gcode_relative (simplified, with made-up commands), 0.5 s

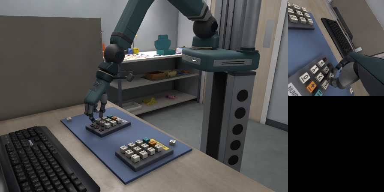R 597 256 53, 0 -22 -98, 75 64 -14, 11, tips 15 28 125, 15 65 126, 6 43 74. Camera 586 1008 365, -21 -93 -30, -98 22 0

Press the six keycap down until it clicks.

G91 G1 X0.4 Y0.3 Z-5.6 A0.0 B0.0 C0.0 S11.3
